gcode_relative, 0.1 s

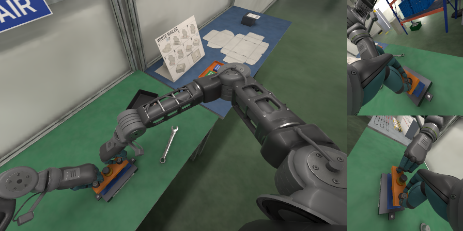R 484 -55 118, 0 -1 -100, 51 86 -1, 11, tips 15 28 125, 15 66 125, 7 43 72, -10 40 66. L 485 53 118, 0 0 -100, 45 89 0, 9, tips 15 -29 124, 15 -64 125, 7 -42 69, -10 -41 63. Base. Camera 204 -55 701, 35 -43 -83, -78 -63 0

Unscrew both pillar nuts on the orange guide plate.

T1 G91 G1 X0.5 Y0.5 Z-0.1 A0.4 B-0.2 C-10.2 S10.7
T1 M100 (middle) 0.0 -0.1 1.0
T2 G91 G1 X0.5 Y-0.3 Z0.2 A0.0 B0.0 C-10.2 S8.6
T2 M100 (middle) 0.0 0.3 1.7
